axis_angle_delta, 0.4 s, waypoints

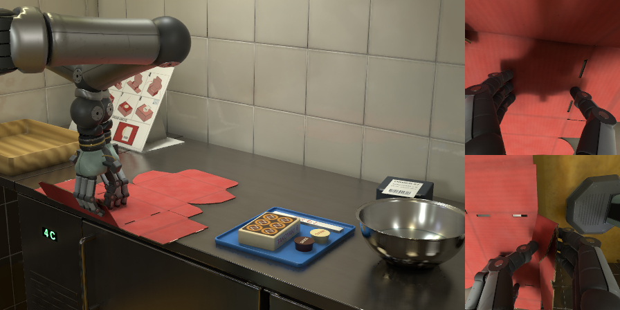R 434 -62 51, 11 -1 -99, -99 -1 -11, 17, tips 0 -16 143, 23 21 146, 0 19 146, -23 18 146. L 532 55 20, 0 -1 -100, 2 100 -1, 96, tips 0 57 145, 23 -56 147, 0 -57 147, -23 -55 147. Base. Camera -558 -1325 632, 73 63 -28, 65 -76 0

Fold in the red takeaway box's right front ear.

right position: -0.5 -1.0 3.2; rotation: 0.74 -0.67 0.01 3.7; gripper: 3.7; thumb: 0.0 -1.6 0.1; index: 0.0 0.5 0.0; middle: 0.0 0.7 0.0; ring: 0.0 0.8 0.0
left position: 0.0 0.1 -1.0; rotation: 0.97 0.15 0.21 1.1; gripper: 9.6; thumb: 0.0 0.0 0.0; index: 0.0 -0.1 0.0; middle: 0.0 0.1 0.0; ring: 0.0 -0.4 0.0
